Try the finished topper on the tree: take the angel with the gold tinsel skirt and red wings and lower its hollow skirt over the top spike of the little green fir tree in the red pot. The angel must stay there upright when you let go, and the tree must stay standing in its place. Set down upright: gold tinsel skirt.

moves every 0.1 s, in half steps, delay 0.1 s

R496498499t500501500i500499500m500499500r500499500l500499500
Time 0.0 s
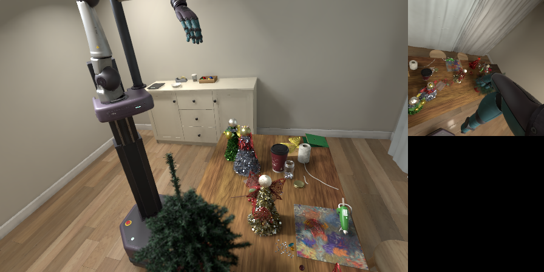C529 R485523508500600500547500412096t515488623i521606624m504606625r487607622l472604602e382468514

R504506487498496499500t500512501i500488501m500488500r500488500l500491505
R515518465496492499500t500511501i500487501l500492504
R528536437494486498500t500514501i500487501m500488500r500489500
R539548416492480498500t500506500i500495500m500495500l501496502
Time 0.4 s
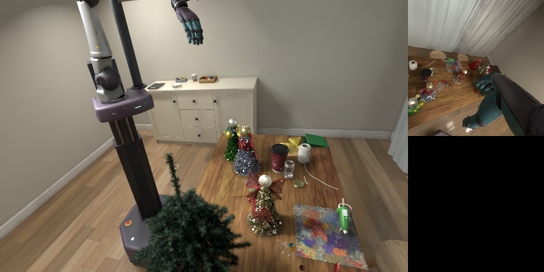C529 R487525504500600499549499413082t515498624i521594625m504596625r487596622l472596607e383468514

R545560403491476495500t500505500i500496500m500495500r500495500l500496501
R549566396489472495500t500504500i500499500m500499500r500496500
R549570394487468494500t500512500i500495500m500497500l500498501
R549572394485466493500t500504500i500498500m500499500
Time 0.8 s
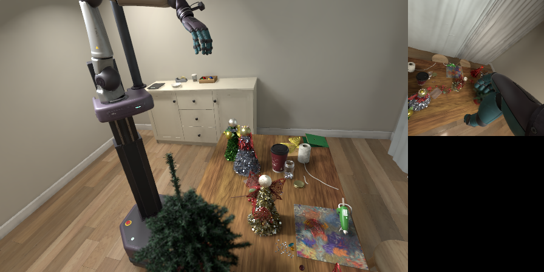C529 R495535488502600494561494421070t515505624i521589626m504591625r488590622l472591608e386468512

R549576396485464493500t500498500i500500499m500498500
R548578398485464493500i500502500
R548582400485464493500i500502500
R545584401485462493500
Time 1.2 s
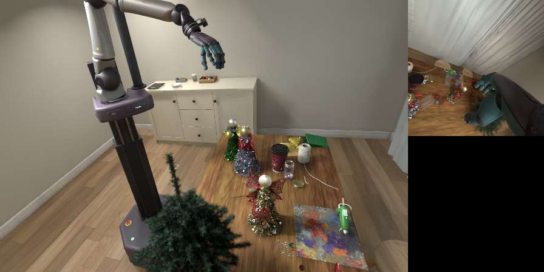C529 R504548470507599487576486436068t515506624i521588625m504589625r488590622l472591609e393470507

R545588403483462493500
R542592406483462493500
R542596410485462493500
R540598412485464493500
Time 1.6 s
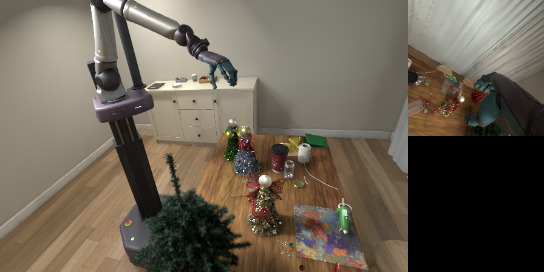C529 R512563454514597480587479455069t515505624i521589625m504589625r488590622l472591609e404475498

R539602414485464493500
R536606417485466493500
R537608421487466494500
R536608423487468494500
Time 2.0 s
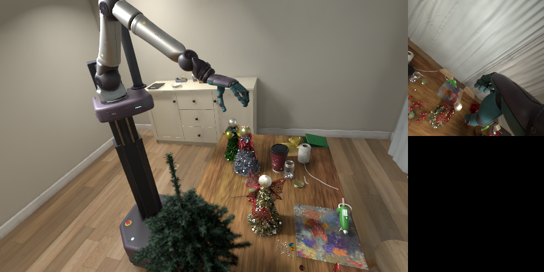C529 R519580439521595476593473476069t515505624i521589625m504589625r488590622l472591609e415484487

R534610423489472495500
R534610423489474495500e563602432
R536612425493482496500e558610434
R536614430e554616441
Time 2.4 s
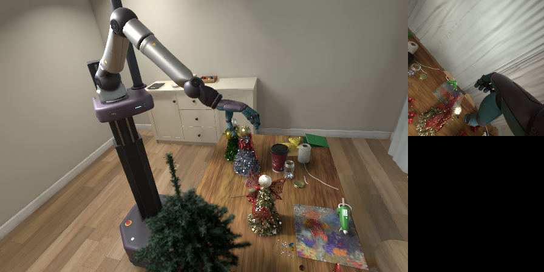C529 R526599426527593474595470493069t515505624i521589625m504589625r488590622l472591609e426499474

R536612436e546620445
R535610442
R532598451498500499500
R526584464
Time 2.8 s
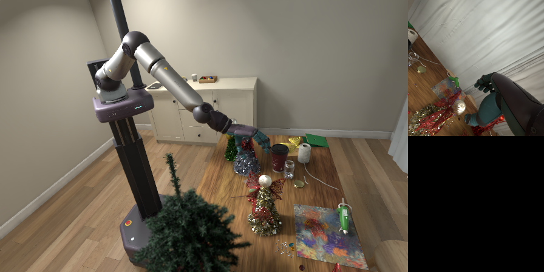C529 R533618415528592474595470497069t515505624i521589625m504589625r488590622l472591609e434518465

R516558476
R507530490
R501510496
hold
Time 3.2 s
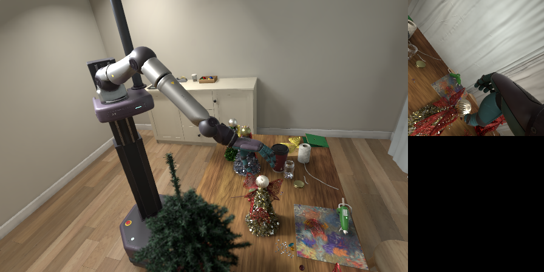C529 R536627411528592474595470497069t515505624i521589625m504589625r488590622l472591609e438531462

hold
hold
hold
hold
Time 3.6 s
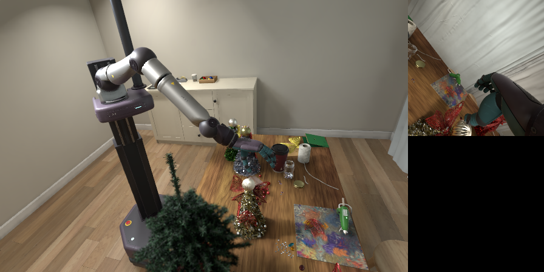C529 R536628411529592473595470497069t515505624i521589625m504589625r488590622l472591609e438531461

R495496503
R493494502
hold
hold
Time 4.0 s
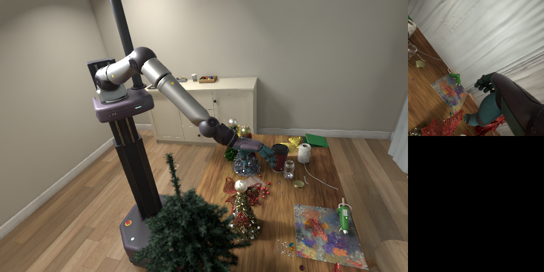C529 R536627411528592473595470497069t515505624i521589625m504589625r488590622l472591609e438531461

hold
R493498502
R477496499
R457494497
R433492494
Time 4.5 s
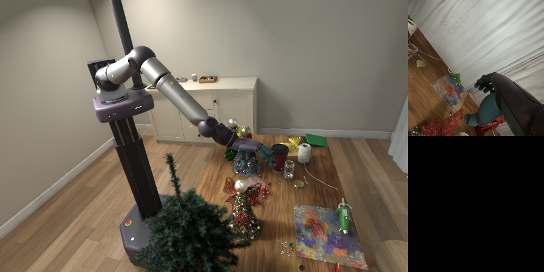C529 R534627411528592473595470497069t515505624i521589625m504589625r488590622l472591609e438530461

R416492493
R409492491
R409498489
R429522485
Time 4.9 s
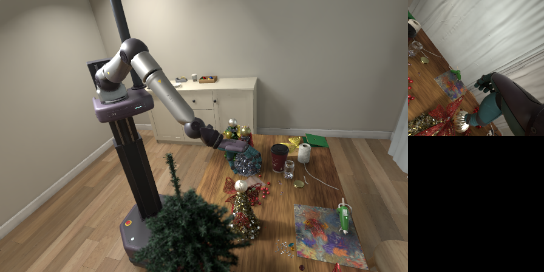C529 R521626409529592473595469497069t515505624i521589625m504589625r488590622l472591609e432523459

R455546478
R484566476
R503570478
R512562483
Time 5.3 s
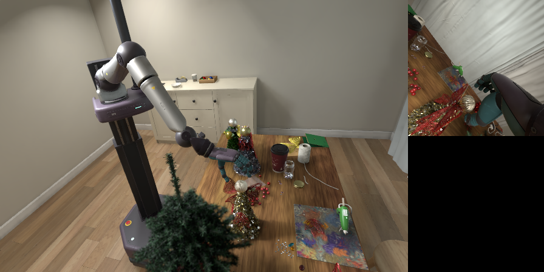C529 R514634406529592473595469497069t515505624i521589625m504589625r488590622l472591609e430525456

R510546488
R506528494
hold
hold
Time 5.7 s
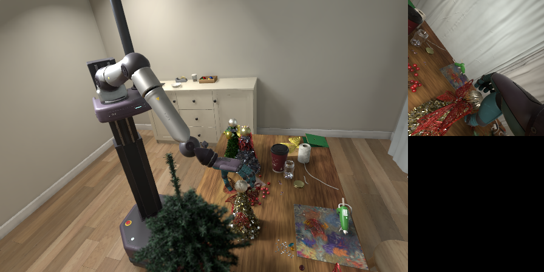C529 R516641404529592473595470497069t515505624i521589625m504589625r488590622l472591609e432534454

hold
hold
Rt500506500i500494500m500494500r500494500l500495501
Rt500512500i500488500m500488500r500488500l500488501
Ri500488500m500488500r500488500l500488500
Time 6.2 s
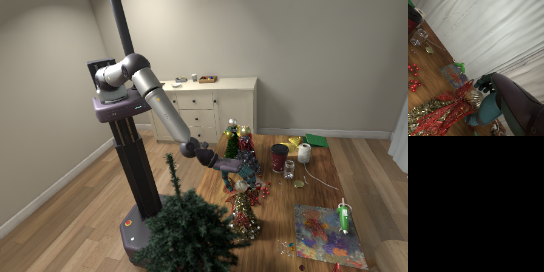C529 R517642404529592473595470497064t515508625i521586625m504586625r488587622l473588609e432535454

Rt500511500i500488500m500488500r500488500l500490499
Rt500510500i500490500m500489500r500489500l500491499
Rt500505500i500495500m500495500r500495500l500495500
Rt500502499i500499499m500500499r500497500l500497500
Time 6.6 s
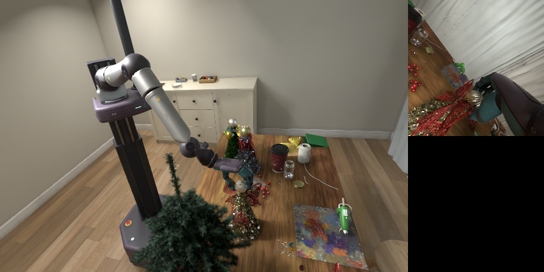C529 R517642404529592473595469497042t515517625i521574626m504574626r488571622l473573609e432535454

Rt501507499i500498499m500500499
R497494501t501511498i500496499m500499499
R497476501m500497499
R497450501t500512498i499492499m500495499r500497500l500497500
R496420501m500494499
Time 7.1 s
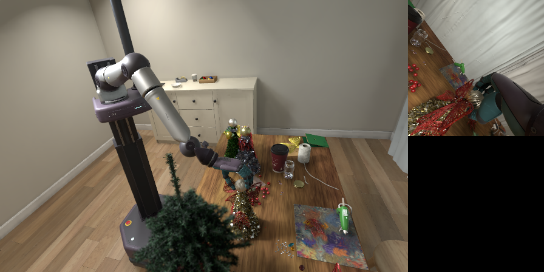C529 R517640404528592473595470497041t515519624i521575625m504575625r488570622l473572609e432534454

R496394501
R497376501500504500500i500492499
R497364501500508500500
R497358503500512500500
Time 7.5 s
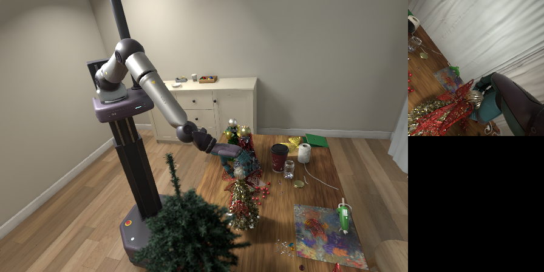C529 R516623403528592473595469496041t515518624i521574626m504574626r488567622l472569609e429523457

R497356503500514500500
R494356500500516500500
R491356495500518500500
R486358490501518498500
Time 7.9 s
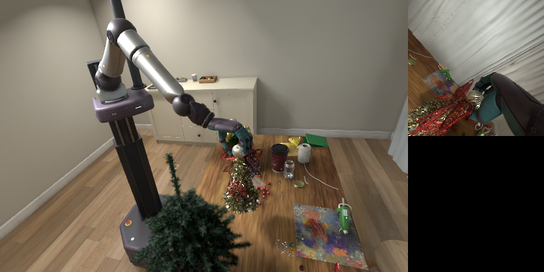C529 R516599403526592471594470488041t515518624i521573626m504574626r488567622l472569609e425506464

R483358486501518498500
R475360480500520500500
R470362474500520500500
R464364468500522500500
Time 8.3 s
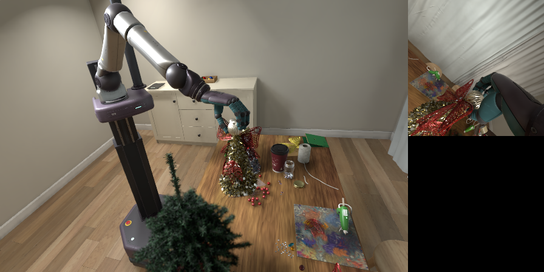C529 R514576400523592468593469478041t515518624i521573626m504574626r488567622l472569609e422495475

R461366463500522500500
R459366462500522500500
R459366462500522500500
R458366460500522500500
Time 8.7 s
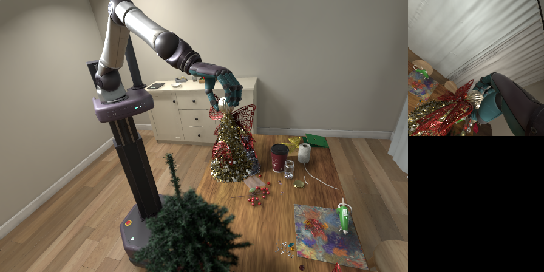C529 R508554394519592465589469467041t515518624i521573626m504574626r488567622l472569609e423489487

R458368460500520500500e502492520
R456368459500520500500
R455370457500520500500
R455370457500520500500
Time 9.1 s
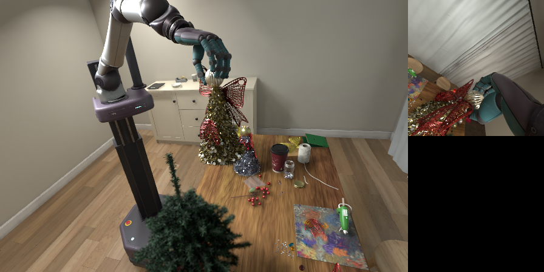C529 R501532387515592463585469457041t515518624i521573626m504574626r488567622l472569609e423487491

R453374456500520500500
R445382447500518500500
R434396436500518500500
R420424421500516500500
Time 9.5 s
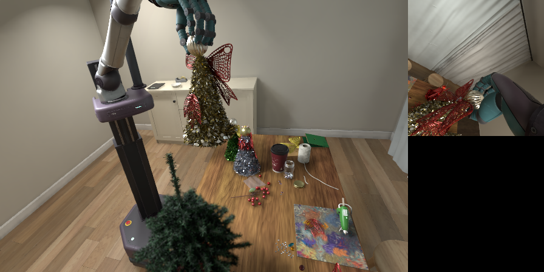C529 R493511379510592462579470447041t515518624i521573626m504574626r488567622l472569609e424488489

R412450412500514500500
R411478410
R415494415499506497500
R428504430
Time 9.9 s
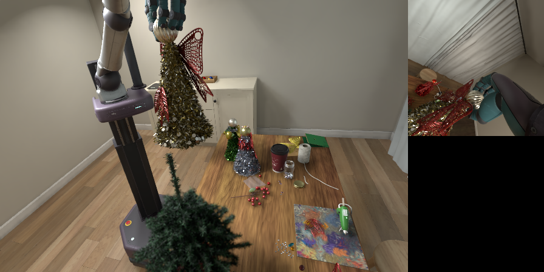C529 R479504364507592462575470442041t515518624i521573626m504574626r488567622l472569609e421492476

R441504446
R462502467
hold
hold
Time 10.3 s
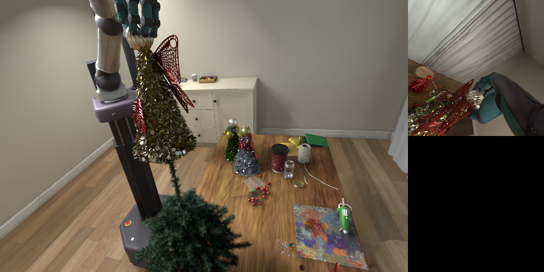C529 R471505355508592461575469441041t515518624i521573626m504574626r488567622l472569609e416495468

hold
hold
hold
hold
